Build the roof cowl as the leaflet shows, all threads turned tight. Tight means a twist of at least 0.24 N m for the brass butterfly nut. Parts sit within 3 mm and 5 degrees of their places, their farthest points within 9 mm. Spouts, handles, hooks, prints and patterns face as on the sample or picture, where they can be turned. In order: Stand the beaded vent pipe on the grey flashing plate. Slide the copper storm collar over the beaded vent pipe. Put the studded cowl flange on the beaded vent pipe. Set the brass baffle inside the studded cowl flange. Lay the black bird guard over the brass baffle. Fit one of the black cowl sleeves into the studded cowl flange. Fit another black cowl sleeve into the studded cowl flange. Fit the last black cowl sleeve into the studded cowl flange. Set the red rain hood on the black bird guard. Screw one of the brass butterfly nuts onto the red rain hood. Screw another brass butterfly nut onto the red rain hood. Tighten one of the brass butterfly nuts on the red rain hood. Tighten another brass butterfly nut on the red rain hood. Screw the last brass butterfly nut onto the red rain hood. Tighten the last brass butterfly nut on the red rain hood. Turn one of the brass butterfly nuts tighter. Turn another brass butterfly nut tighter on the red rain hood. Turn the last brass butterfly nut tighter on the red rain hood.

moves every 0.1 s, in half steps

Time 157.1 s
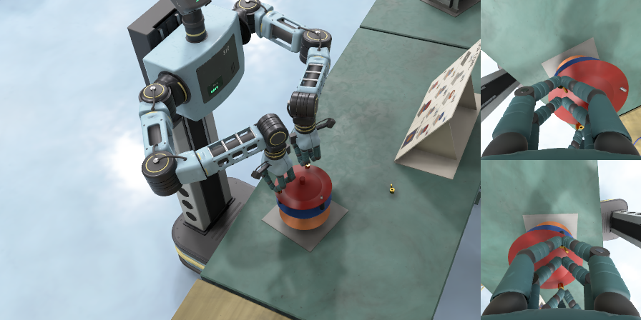C547 R487822515500600500420499561000t518495631i519508631m481508631r481495631e415775493 L509823537500600500546500411000t519506631i519494631m481495630r481508630e522779612

R500498502500360500500 L500498502500358500500t500498499
R498498502500358500500i500497498 L498498502500358500500
R498500504500358500500e500500498 L500498502500358500500
R498504504500358498500 L500504504500358500500
R500510504500358498500 L500510504500358500500
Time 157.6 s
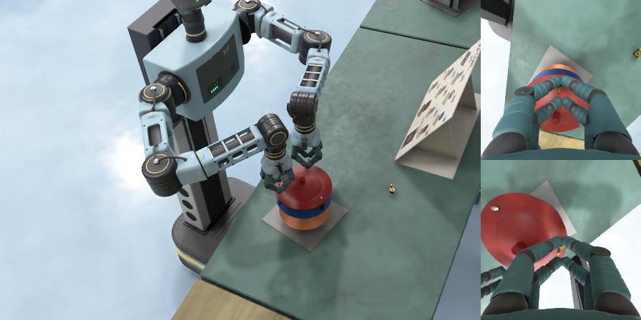C547 R487823515500600500408500462000t518495631i519508630m481507631r481495631e414776493 L509823537500600500600500496000t519506631i519494631m481495630r481508630e521780612

R500516502500358500500 L500516504500360500500e496522498
R500518502500358500500m500497498 L500518504500360500500i500505498e496522498
R500516502500408500500 L500516504500408500500e496522500
R500510504500498500500r500503498 L500510504500496500500r500497499e498510500
R500504504500578500500 L498506504500578500500t500498499i500504498m500503499e500496500
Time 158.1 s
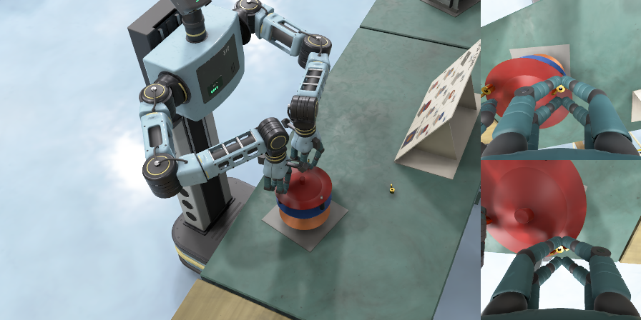C547 R487826515500600500460500408000t518495631i519508630m481508630r481495631e414778493 L509827537500600500575500566000t519506631i519494631m481495630r481508630e521784612

R498500504500624500500 L498502502500624500500
R500498502498638500500e500492498 L500500502500638500500
R500500502498640500500 L500498502498640500500t500496498i500506497m500505498r500495498
R500498502498642500500 L500498504498642500500t499494497i500510495m500508496r500492496
R500498502500642500500 L500498502500642500500
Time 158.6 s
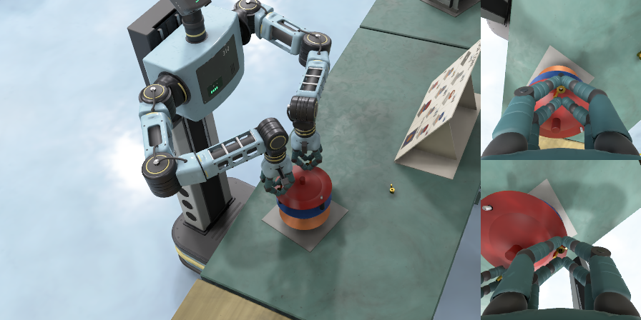C547 R487826515500600500402500481000t518495631i519508630m481508630r481495630e414777493 L509827537500600500597500476000t519506630i519494631m481496630r481508630e521782612

R500498502500642500500 L500498502500642500500r500492497
R500500502500642500500 L500500502500642500500t500494498
R500500502500642500500 L500500502500642500500i500510495
R500500502500642500500 L500500502500642500500t500493498
R500500502500642500500 L500500502500642500500
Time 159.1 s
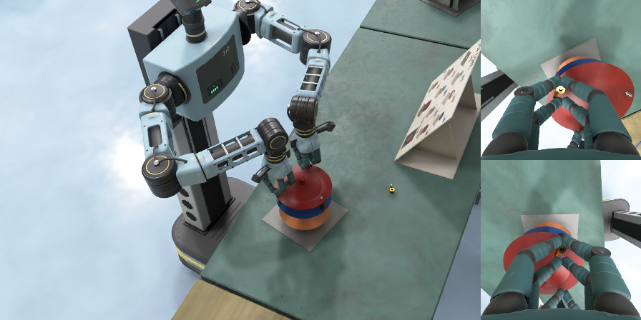C547 R487826515500600500434500576000t518495631i519508630m481508630r481495630e414778493 L509827537500600500527500404000t519505630i519494631m481496630r481508630e522780612

R500500502500642500500e504494500 L500500504500642500500
R500498502500642500500r500502499 L500500504500642500500i500511495
R500498502500642500500m500497499 L500500504500642500500
R500498504500642500500 L500498504500642502500
R500498504500642500500 L500498504500642502500
